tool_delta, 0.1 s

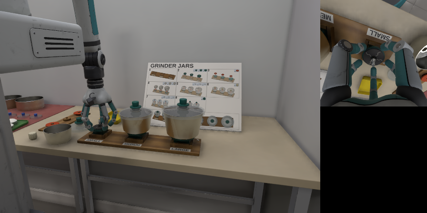R -244 287 764, 0 100 0, -65 0 76, 66, tips 0 -41 146, 38 -13 146, 24 33 146, -24 33 146, -38 -12 146. Base. Camera 346, 0 27 96, 100 1 0

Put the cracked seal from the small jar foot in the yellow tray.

R500500503500500500501t500500501i500500500m500500500r500500500l500500500 B500500500
